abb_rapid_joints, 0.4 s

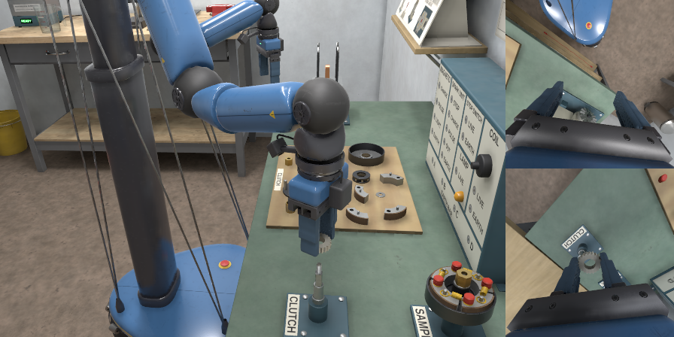R joints 43 21 86 0 -107 -14, 433 -541 149, 0 1 -100, 49 87 1, 39. L joints 21 -25 136 0 -112 5, 259 284 154, 0 0 -100, -44 90 0, 94. Torso joints 776. Base. Camera 438 -1113 593, -16 86 -48, 99 15 -5
T_ROB_R: MoveAbsJ [42.9,21.4,85.6,0.4,-107.3,-13.6], vmax, fine, tool0;
T_ROB_R: g_MoveTo 38.8;
T_ROB_L: MoveAbsJ [20.8,-24.7,136.4,-0.1,-111.6,5.4], vmax, fine, tool0;
T_ROB_L: g_MoveTo 94.0;
Set_torso [775.7];
Set_base [0.0,0.0,0.0];

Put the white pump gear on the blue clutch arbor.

T_ROB_R: MoveAbsJ [45.0,24.7,79.8,0.0,-104.5,-15.8], vmax, fine, tool0;
T_ROB_R: g_MoveTo 30.3;
Set_base [0.2,0.2,0.0];
